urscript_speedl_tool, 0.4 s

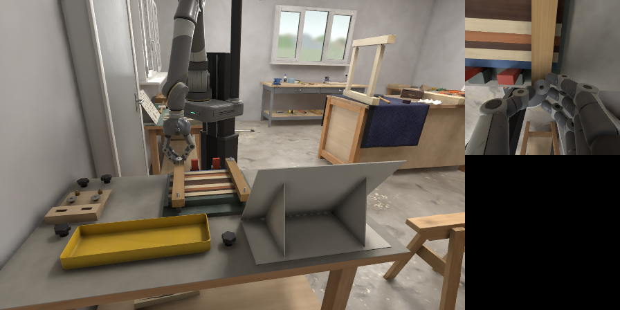R -228 406 977, -2 100 0, -98 -2 -19, 22, tips 0 -25 175, 30 14 179, 0 20 178, -30 9 177. Base. Camera 1353, 1 37 93, 100 -3 0

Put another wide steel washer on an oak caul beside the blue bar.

speedl(in_tool([0.000, 0.000, 0.015, 0.00, 0.00, 0.00]), a=5)
rq_move(243)
set_thumb([0.000, 0.002, 0.002])
set_index([0.000, 0.000, 0.000])
set_middle([0.000, 0.000, 0.000])
set_ring([0.000, 0.000, 0.000])
set_base([0.000, 0.000, 0.000])
